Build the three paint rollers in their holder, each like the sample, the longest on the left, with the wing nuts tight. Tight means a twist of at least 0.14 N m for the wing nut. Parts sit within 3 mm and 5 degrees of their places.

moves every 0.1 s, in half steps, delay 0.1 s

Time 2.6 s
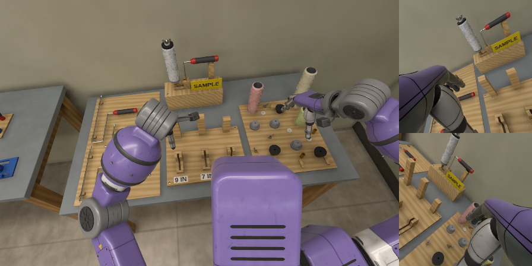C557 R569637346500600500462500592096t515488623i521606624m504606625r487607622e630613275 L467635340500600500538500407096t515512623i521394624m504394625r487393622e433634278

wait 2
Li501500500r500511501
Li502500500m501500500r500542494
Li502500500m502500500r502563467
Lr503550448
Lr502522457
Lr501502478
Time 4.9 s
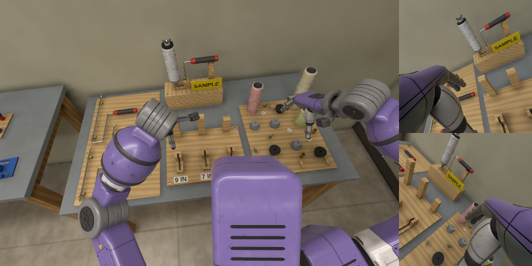C557 R569637346500600500462500592096t515488623i523606624m506606625r490540566e630613275 L467635340500600500538500407096t515512623i523394624m506394625r490460566e433634278

Re506488499 L500500500e495490493
R500504500e506486501 Le493492492
Re508482500 Le494488491
Re508484502 Le494490491
Re508484502 Le494488491
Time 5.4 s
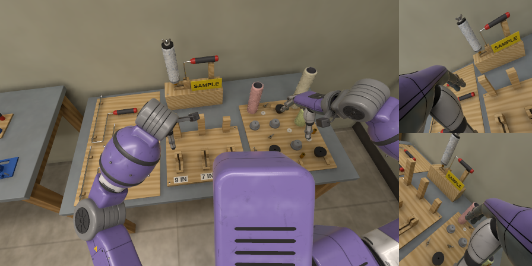C557 R569637346500600500462500592096t515488623i523606624m506606625r490540566e632608275 L467635340500600500538500407096t515512623i523394624m506394625r490460566e432631275

R500502500e508482502 Le494486491
Re506482501 Le494486489
Re506482501 L500502500e494484489
Re506482501 Le494486489
Re506482501 Le496484489
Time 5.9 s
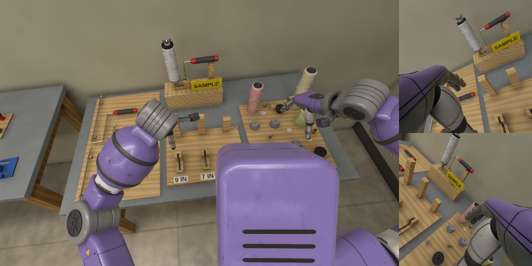C557 R569637346500600500462500592096t515488623i523606624m506606625r490540566e634603275 L467636340500600500538500407096t515512623i523394624m506394625r490460566e430627272

Re506482501 L500500500e496484489
Re506482501 Le496482489
Re504482501 Le496482489
Re504484501 Le498484489
R500500500e504486501 L500500500e498486491
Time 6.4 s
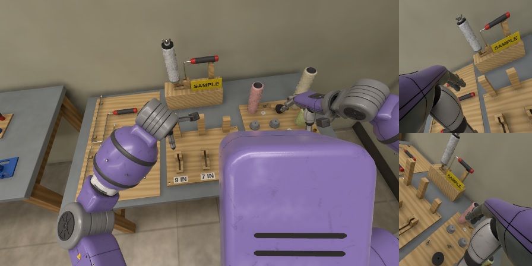C557 R569637346500600500462500592096t515488623i523606624m506606625r490540566e635599275 L467636340500600500538500407096t515512623i523394624m506394625r490460566e430623270

Re502486500 L500498500e500486492
R500498500 Le499492494
L500496500
Re500496500 Le500494498
hold
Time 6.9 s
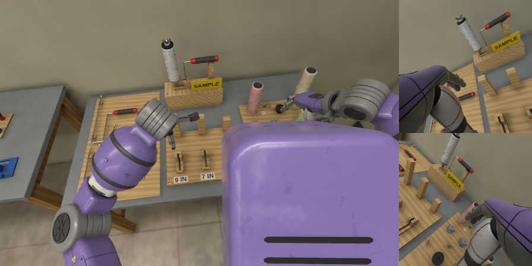C557 R569637346500600500462500592096t515488623i523606624m506606625r490540566e635597275 L467636340500600500538500407096t515512623i523394624m506394625r490460566e429621268

L500498500
hold
hold
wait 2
R502500498500498502500e504526503
R501502496e504554509
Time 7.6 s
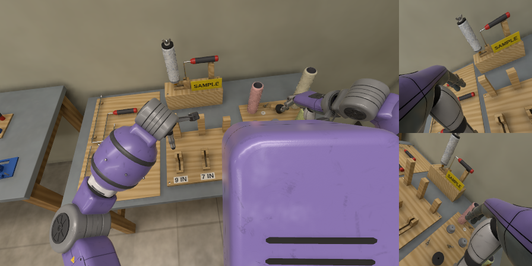C557 R569637346500600500462500592096t515488623i523606624m506606625r490540566e636596275 L467635340500600500538500407096t515512623i523394624m506394625r490460566e429620268

R495506495500494502500e500574520
R483506494497490504500e490584531
R468500495498486502500e479588541
R458496493498484500500e462582553
R450492494500482498500e453572558
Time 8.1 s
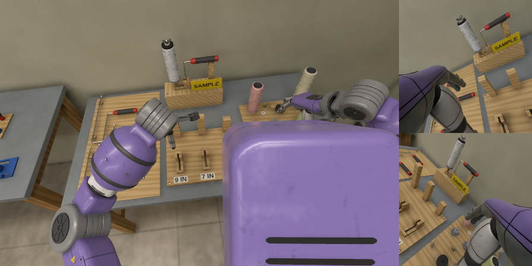C557 R566637345498600498455500590096t515488623i523606624m506606625r490540566e634615281 L467635340500600500538500407096t515512623i523394624m506394625r490460566e429620268

R452488494503482496500e452554551
R460486494503484496500e458534542
R474490497502490498500e472518527
R488496498
R496498499500498500500
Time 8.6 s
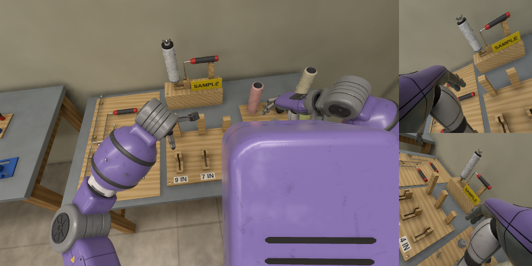C557 R554635343500600500443500582096t515488623i523606624m506606625r490540566e623628294 L467635340500600500538500407096t515512623i523394624m506394625r490460566e429620268

R500500500
hold
hold
B504503497
B513508491
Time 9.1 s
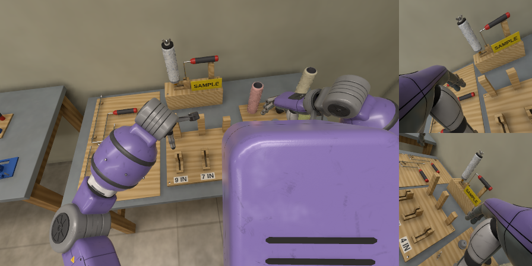C557 R554634343500600500443500582096t515488623i523606624m506606625r490540566e622628294 L467635340500600500537500407096t515512623i523394624m506394625r490460566e429620268

B524515482
B534521475
B542526470
B549529465
B553531462
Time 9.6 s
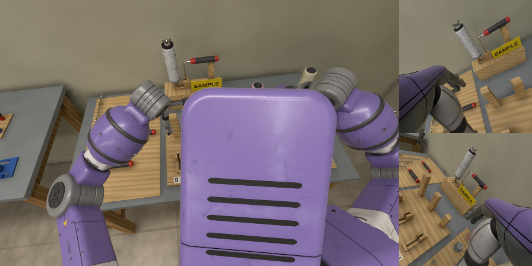C557 R550634354500600500451500587096t515488623i523606624m506606625r490540566e613628298 L463635359500600500528500404096t515512623i523394624m506394625r490460566e418620291

B554532461
B554532461
B551530462
B545526467
B538523472
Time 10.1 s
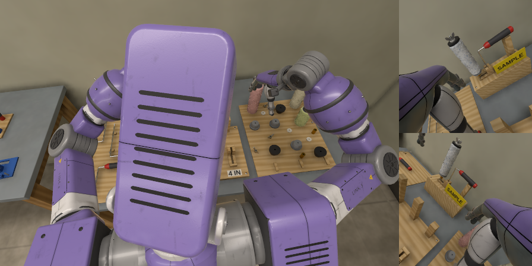C557 R545635370500600500463500593096t515488623i523606624m506606625r490540566e600628306 L459635387500600500515500401096t515512623i523394624m506394625r490460566e406620326

B528517480
B518511487
hold
hold
hold
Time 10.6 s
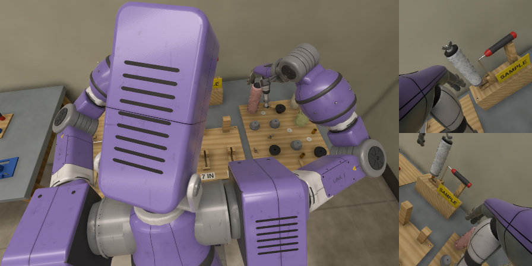C557 R544635376500600500467500595096t515488623i523606624m506606625r490540566e596628309 L459635396500600500510500401096t515512623i523394624m506394625r490460566e403620338

hold
hold
hold
hold
hold
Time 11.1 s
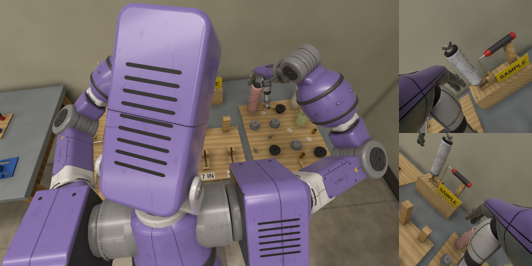C557 R544634375500600500467500595096t515488623i523606624m506606625r490540566e596628308 L459635396500600500510500401096t515512623i523394624m506394625r490460566e403620337

L486514497t500495501i500509501m500506500
L472532496t500489501i500514501m500511500
L453556492t500489501i501514500m500512500
L437572487t500487500i501511500m500512500
L428582485t500488500i500512500m500512500
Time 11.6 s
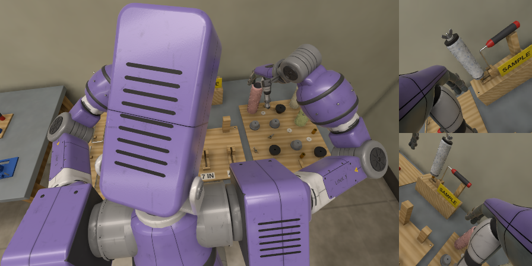C557 R544634375500600500467500595096t515488623i523606624m506606625r490540566e596628308 L452644394500600500510500401079t515501624i524410625m506406625r490460566e397625334

L423588486t500488500i500506500m500512500
L423588486t500495500i500505500m500505500e437536440
L421592486t500496500i500503500m500505500e438532434
L423590486500498500500t499500500i500501500m500501500e446528434
L423590486t500491499i500504499m500505499r500500499
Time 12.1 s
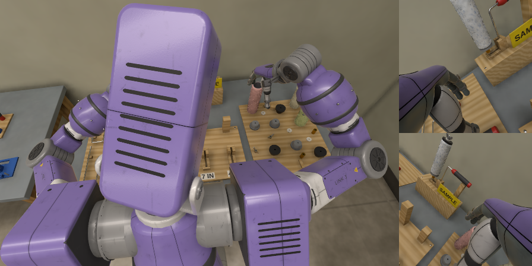C557 R544634375500600500467500595096t515488623i523606624m506606625r490540566e596628308 L429670390500600500511500401054t515488624i524420625m506419625r490460566e378638315

L424590484t500499500i500501500m500502500r500499500
L424592484t501494500i500503500m500504500
L439590487t500502500i500499500m500499500r500500501
L453592492t500501500i500499500
L476572497
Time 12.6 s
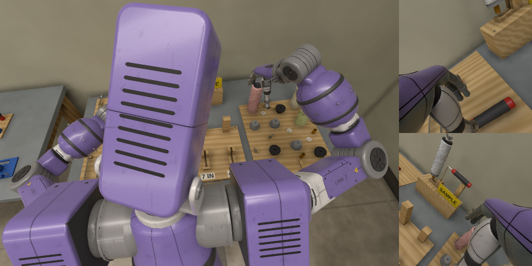C557 R544634375500600500467500595096t515488623i523606624m506606625r490540566e596628308 L413692387500600500511500401048t515484624i524422625m506422625r490460566e370642302

L490548498
L498524498
L500508500
hold
hold
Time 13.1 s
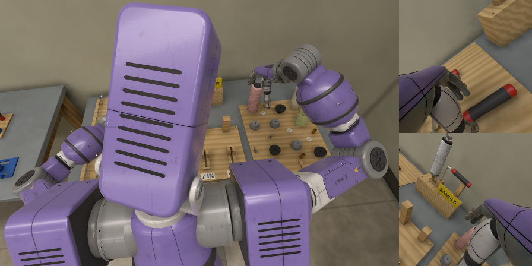C557 R544634375500600500467500595096t515488623i523606624m506606625r490540566e596628308 L410701386500600500511500401050t515485624i524421625m506420625r490460567e371646299

Rt500503501i500494501m500497500 L502510502t500497500i500503500m500502500e499498504
Rt500508501i500489501m500492500 L502522502t500495500i500505500m500504500
Rt500512501i501486501m500488500 L500528502t500495500m500504500
Rt500512500i501488500m500488500 L500526502t500496500i500505500m501504500
Rt500511500i500489500m500488500 L500524500t500496500i500504500m501504500
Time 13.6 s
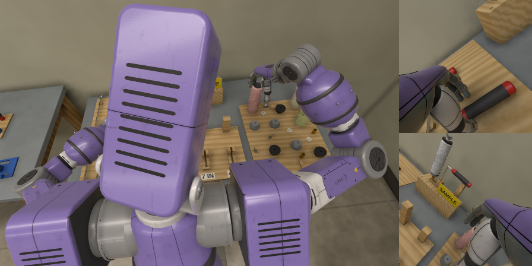C557 R544634375500600500467500595081t515498624i524592626m506596625r490540566e596628309 L410706387500600500511500401041t515481624i524426625m506424625r490460567e371647300

Rt500511500i500496500m500488500 L502518500i500504500m500504500
Rt500507500i500495500m500495500 L500510500t500496500i500504500m500504500
Rt500505500i500497500m500496500 L500504500t500496500i500504500m500504500
Rt500507500i500495500m500497500r500500499 Lt500496500i500504500m500504500
Rt500501500i500499500m500498500 Lt500496500i500504500m500504500
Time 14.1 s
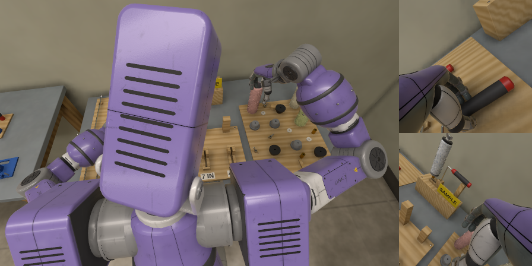C557 R544634375500600500467500595056t515512624i524582626m506583625r490540566e596628309 L411709387500600500511500401028t515475624i524433625m506431625r490460567e372649300

Rt500507500i500497500m500496500 Lt500496500i500504500m500504500
Rt500498500i500501500m501500500 Lt500496500i500499500m500504500
Rm500501500r500500501 Lt500501500i500499500m500504500
Lt500494498i499504499m500502499r500500499
Lt501482495i499510498m499507497r500500497
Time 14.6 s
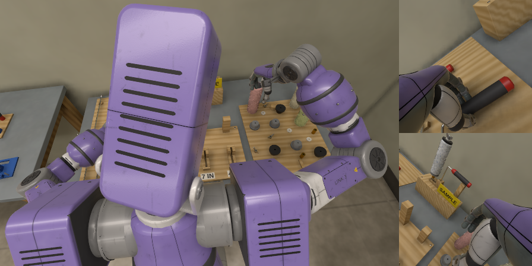C557 R544634375500600500467500595055t515512624i524582626m506582625r490540566e596628309 L411709387500600500511500401024t515473624i524434625m507435625r490460566e372649300

Lt503471489i498515495m499512494
Lt503470488i498515495m499513494r500500497
L500496500t503470488i498516494m500514494r500500497
L500484500t503471489i498516495r500500497
R498500500 L500464502502500500500r500500497
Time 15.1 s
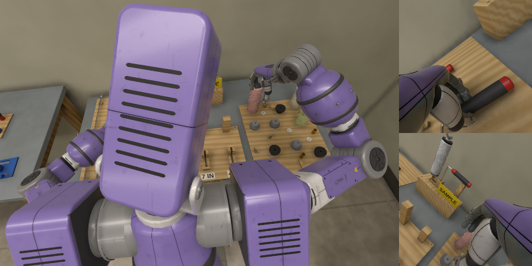C557 R544634375500600500467500595056t515512624i524582626m506583625r490540566e596628309 L411708387500600500511500401020t515471624i524436625m507435624r490460561e372648300

R481498502 L503436505510498502500i497515495r500499497
R458496506 L511416508519496506500
R428494512500498500500 L520418512533494509500t504470488r500499497
R403494516500496500500 L525430517547492512500e501506494
R388492517e433496584 L527438516552492515500
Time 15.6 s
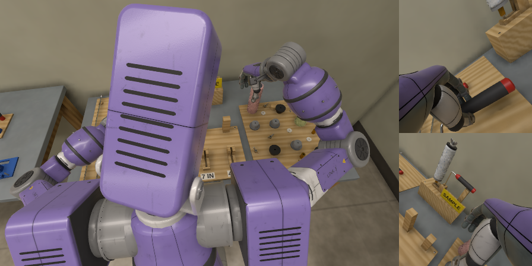C557 R530633377500600500466500594056t515512624i524582626m506583625r490540566e587631321 L414689390493597523515524404020t515471624i523436625m507436624r490458557e370647298

R380492518500496500500e430482581 L532436515554492515500r500499499
R380492518e429472575 L533438509552492515500
R379492520502496500500e418476571 L534436505552492515500
R382490518502496500500e420470561 L531434498552492515500
R382490516e417466554 L532432494552492515500
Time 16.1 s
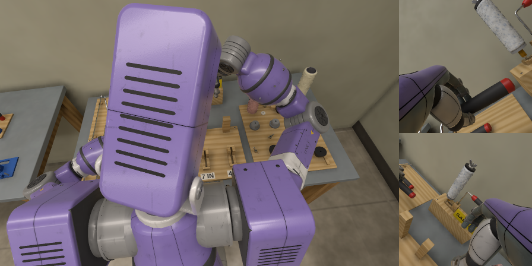C557 R497631382501600500463501593056t515512624i524582626m506583625r490540566e566624341 L422671394477573565515568429020t515471624i523436625m507436624r490457556e376654298

R382490518502498502500e408474548 L535432487552492515500
R379492520502496502500e399480542 L539430482554492515500
R380492518 L537430477554492513500
R380492518500496500500 L538432475554492515500
R386490517502496500500 L538432473552492515500
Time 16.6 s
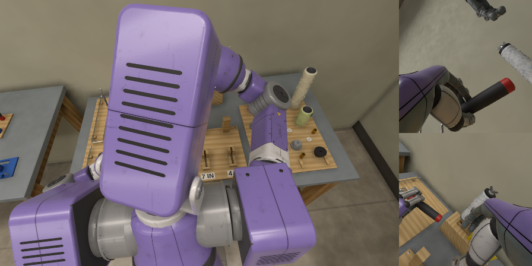C557 R468629387501600499461501592056t515512624i524582626m506583625r490540566e545619351 L430652390466535587509594466020t515471624i523436625m507436624r490457556e383661300

R397492515502496502500e423460508 L536438475548492514500
R424494513e446462503 L529452479537494510500
R449496510e461478500 L519466486525496507500
R476500505 L509484494511498504500
hold
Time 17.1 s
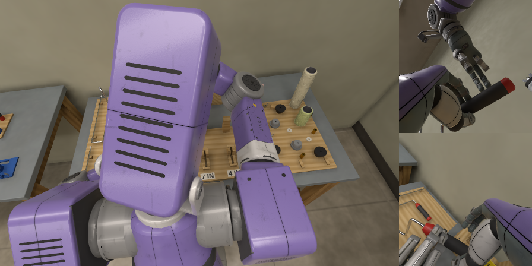C557 R447627390500600500459501591056t515512624i524582626m506583625r490540566e524610353 L437638385459500591500600500020t515471624i523437625m507436624r490457556e391665304

hold
hold
R500500500
R500502500t500503500i500497500m500497500
R500516502500496502500t500505500i500495500m500495500
R499530504499494504500t500505500i500495500m500495500
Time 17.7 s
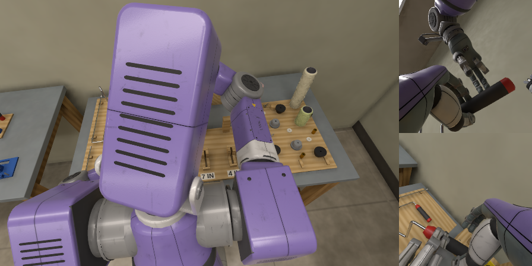C557 R446628390500600500459500591053t515513624i524580626m506581625r490540566e524612353 L438638385459500591500600500020t515471624i523437625m507436624r490457556e391665304

R499536504t500504500i500495500m500495500
R500534502500498502500t500504500i500494500m500495500
R500528500500498502500t500504500i500494500m500495500
R500522500t500504500i500494500m500495500 Lt505470488m498513495
R500514500t500504500i500494500m500495500
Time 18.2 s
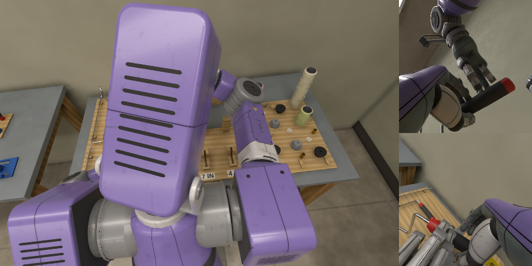C557 R446636391497600499456499590038t515520624i524571626m506573625r490540566e527618353 L438638385459500591500600500020t515471624i523437625m507436624r490457556e391665304

Rt500504500i500494500m500495500
Rt500504500i500494500m500495500
Rt500505500i500494500m500495500
Rt500505500i500498500m500495500
Rt500505500m500495500
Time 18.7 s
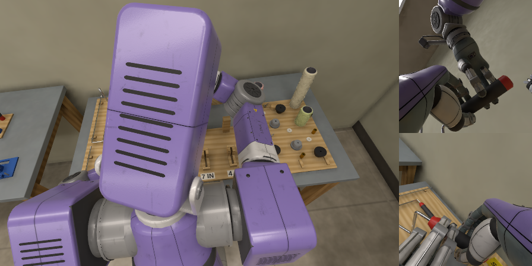C557 R446637391497600499456500590025t515525624i524564626m506566625r490540566e527618353 L438638385459500591500600500020t516471624i523436625m505437624r490457556e391665304

Rt499500500m500495500
Rt500507498i499494498m500497498r500500499
Rt501519494i498488496m500492496r500500497
Rt503530489i497484494m500488493
Rt503531488i497483494m499486494r500500497 Lt503469488m500511496
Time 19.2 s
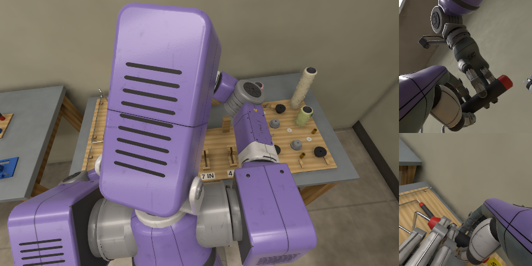C557 R446637391497600499456500590020t515528624i524563625m506562625r490540564e527618353 L438638385459500591500600500020t516471624i523436625m505437624r490457556e391665304

Ri498483494r500500497
Lt501476492i499511497m500508497
R500498498r500500497 L500500498t500492498i500504499m500503499
Lt500501500i500499500m500500499
R500498498r500501497 L500500498t500501500m500499500
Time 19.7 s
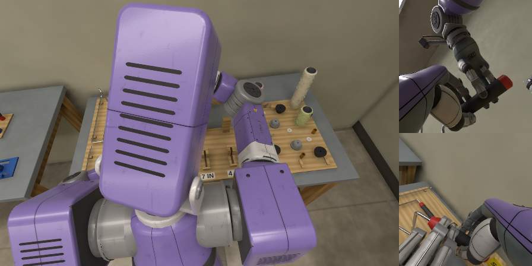C557 R446637390497600499456500590018t515529624i524562625m505562625r490540560e527618353 L438638385459500591500600500022t516472624i523435625m506436625r490457556e391665304

Lt500501500i500498500m500498500
Lt500502500i500498500m500498500
Rr500501498 Lt500506500i500494500m500495500r500501501
Lt499511500i500490500m500489501r500501505
L501500496t499511500i500489500m500488501r500502506
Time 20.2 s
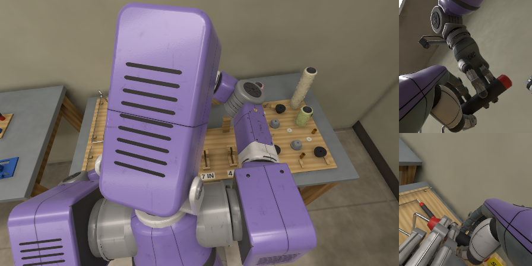C557 R446637390497600499456500590018t515529624i524562625m505562625r490541557e527618353 L438638385459500591500600500029t516476625i523432625m506433625r490458556e391665304

Rr500501499 L508500481t499507500r500502506
L517502459r500501505e502508490
L521506427498500500500e497514477
R504500501 L511512408495502497500e488518461
R521496506498496500500 L462530429485502495500r500500501e451498441
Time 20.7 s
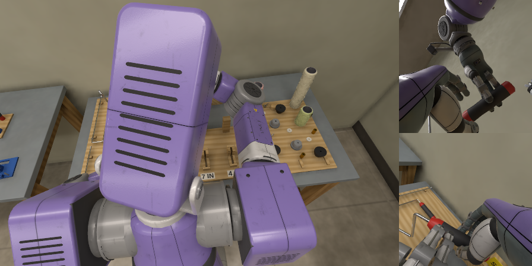C557 R446637390497600499456500590018t515529624i524562625m505562625r490543556e527618353 L441638376459501591500600499051t515486625i523421625m506421626r490460565e391666301

R544492513498492500500 L411546465475504493500e414464431
R577488524498488500500 L384552486471504492500e399438426
R604484530498482500500 L379552491469504491500e403422425
R622482532498478502500 L383552492469504491500e413408429
R626484531498474502500 L383556492467504491500m501500500
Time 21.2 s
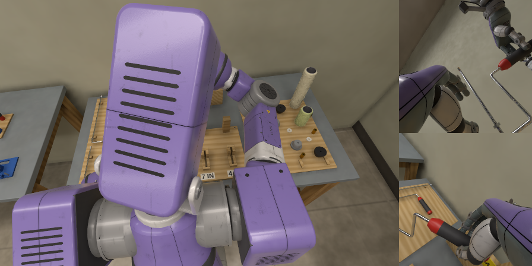C557 R465634396498600498446501584018t515529624i524562625m505562625r490543556e545619351 L416652365464527589507596474051t515486625i523421625m506421626r490460566e366650279

R623488520496466499500 L391562494461504490500
R617492506494456499500 L402566498455506489500
R600500492494448499500 L435564499451508488500
R583504483494446501500 L461562500448508485500
R567508473494446501500 L481558494446508485500
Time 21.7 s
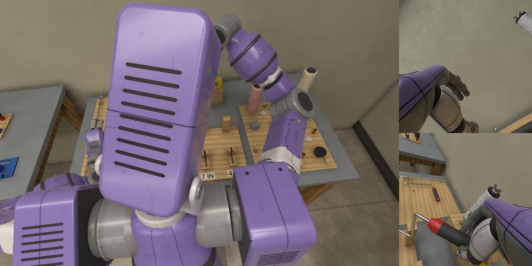C557 R493633398499600494421503562018t515529624i524562625m505562625r490543556e561620345 L393669364473558576512581443051t515486625i523421625m507421626r490460566e356631268

R558512469494446499500 L488554487448508487500
R556518467494444499500 L492550478446508487500
R552528466494446499500t505529489i497483494 L494544470448508485500
R554552464494446499500e522514484 L494540460446508485500
R554576464492452498500e525524479 L495538454448508485500
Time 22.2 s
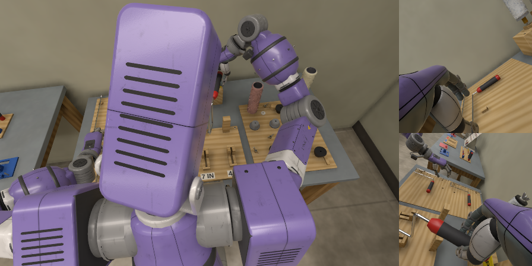C557 R510637390502600491401504516018t515529624i524562626m505562625r490543556e568623341 L390684358487590541515542411051t515486625i523421625m507421626r490460566e354620265

R545596471494464499500 L498546453450508485500
R531604480496478499500 L497556454456506487500
R517588487498488498500 L498558469471504492500
R505558495 L501548486487502495500
R500528498 L501530496
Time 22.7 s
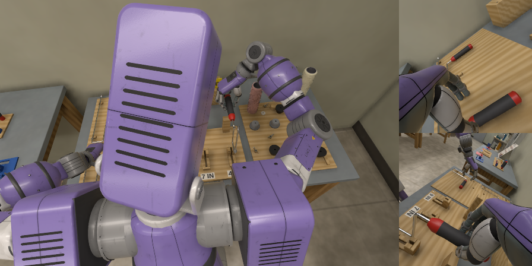C557 R520660383506599488401504487018t516529624i524562626m505562625r490543556e574632334 L390698345500600502511502401051t515486625i523421625m507421626r490460566e353617264

hold
hold
hold
R500512502500500502500
R498524502501498506500
